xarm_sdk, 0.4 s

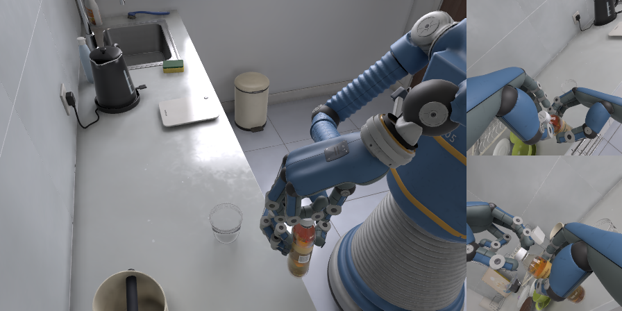R 699 201 1027, 26 96 -7, 97 -26 2, 44, tips 27 40 197, 36 111 199, 7 110 199, -22 109 193. L 701 200 1120, 0 2 -100, -94 34 0, 43, tips 26 -40 198, 42 -109 200, 11 -109 200, -18 -65 106. Camera 972 591 1702, -20 -70 -69, -96 28 0
right.set_servo_cartesian([699.0, 201.2, 1027.4, 160.9, -85.7, 94.0])
right.set_gripper_position(245)
right.move_thumb(26.7, 40.2, 196.8)
right.move_index(36.4, 111.0, 198.7)
right.move_middle(6.9, 109.9, 198.7)
right.move_ring(-21.8, 108.8, 193.0)
left.set_servo_cartesian([700.5, 200.3, 1119.6, 179.7, 1.2, -110.1])
left.set_gripper_position(240)
left.move_thumb(26.3, -39.9, 197.6)
left.move_index(42.2, -109.4, 199.6)
left.move_middle(11.0, -109.2, 199.7)
left.move_ring(-18.4, -64.5, 106.4)

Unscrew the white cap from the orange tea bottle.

right.set_servo_cartesian([699.0, 200.9, 1028.6, 159.4, -85.9, 95.5])
right.set_gripper_position(162)
right.move_thumb(29.8, 78.5, 185.6)
right.move_index(36.1, 87.0, 192.5)
right.move_middle(7.2, 97.1, 194.7)
right.move_ring(-21.1, 105.6, 191.9)
left.set_servo_cartesian([702.2, 202.2, 1119.7, 180.1, -0.1, -142.9])
left.set_gripper_position(242)
left.move_thumb(26.5, -39.3, 197.6)
left.move_index(41.8, -109.8, 199.6)
left.move_middle(11.0, -110.0, 199.2)
left.move_ring(-18.4, -64.4, 106.4)
